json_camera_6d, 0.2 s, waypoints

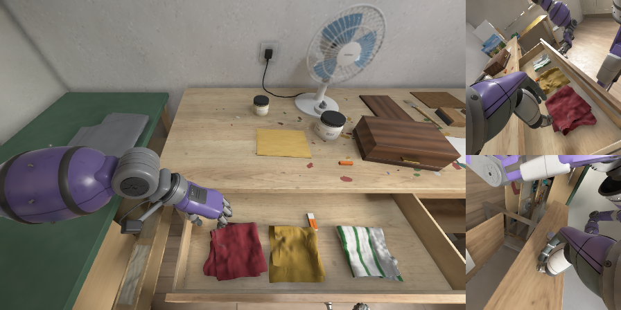R 335 404 449, 0 -56 83, -100 0 0, 4, tips 15 37 124, 21 56 125, 4 56 125, -12 57 121. L -59 170 439, 0 66 75, -100 0 0, 36, tips 15 -21 124, 21 -72 125, 4 -73 125, -13 -73 122. Base. Head 0 49. Camera 651, 0 -66 -75
{"right": {"position": [0.335, 0.404, 0.449], "rotation": [0.000, 0.827, 0.563, -1.000, 0.000, -0.001], "gripper": 0.004, "thumb": [0.015, 0.037, 0.124], "index": [0.021, 0.056, 0.125], "middle": [0.004, 0.056, 0.125], "ring": [-0.012, 0.057, 0.121]}, "left": {"position": [-0.059, 0.170, 0.439], "rotation": [-0.002, 0.753, -0.658, -1.000, -0.001, 0.002], "gripper": 0.036, "thumb": [0.015, -0.021, 0.124], "index": [0.021, -0.072, 0.125], "middle": [0.004, -0.073, 0.125], "ring": [-0.013, -0.073, 0.122]}, "base": [0.000, 0.000, 0.000], "head": [0.001, 0.851]}

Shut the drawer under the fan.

{"right": {"position": [0.337, 0.399, 0.453], "rotation": [-0.001, 0.827, 0.563, -1.000, -0.001, 0.000], "gripper": 0.004, "thumb": [0.015, 0.037, 0.125], "index": [0.021, 0.056, 0.125], "middle": [0.004, 0.056, 0.125], "ring": [-0.012, 0.058, 0.121]}, "left": {"position": [-0.059, 0.170, 0.439], "rotation": [-0.002, 0.753, -0.658, -1.000, -0.001, 0.002], "gripper": 0.036, "thumb": [0.015, -0.021, 0.124], "index": [0.021, -0.072, 0.125], "middle": [0.004, -0.073, 0.125], "ring": [-0.013, -0.073, 0.122]}, "base": [0.000, 0.000, 0.000], "head": [0.001, 0.851]}
